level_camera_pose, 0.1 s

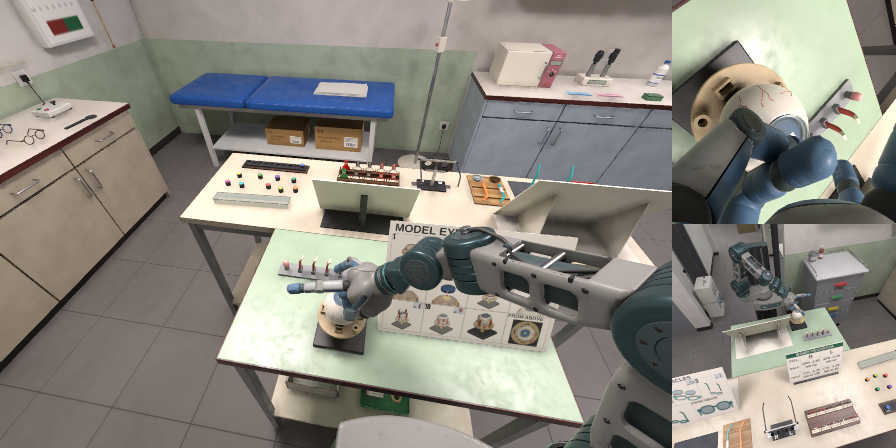R 7 581 349, -55 81 21, 1 -24 97, 40, tips 0 21 132, 126 0 136, 0 81 157, 24 0 97. Base. Camera 734, 0 69 72, 100 0 0
R502645337445581521501476597040t500500500i500500500m500500500r500500500 B500500500

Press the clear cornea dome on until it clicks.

R502648338446582520502477597044t500496505r500500501
